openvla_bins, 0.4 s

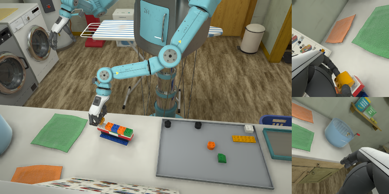R -434 -285 1090, 4 73 68, -73 49 -48, 96, tips 15 -12 123, 21 106 124, 4 106 125. L -206 113 945, 14 74 65, 46 -63 62, 15, tips 22 -26 107, 17 -67 108, 6 -45 63. Base. Camera 794, -5 -73 -68

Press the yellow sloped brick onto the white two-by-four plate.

128 128 128 128 128 128 255 128 128 128 128 128 128 128 128 128 129 136 134 127 137 123 1 127 129 129 128 128 128 128 128 128 128 128 128
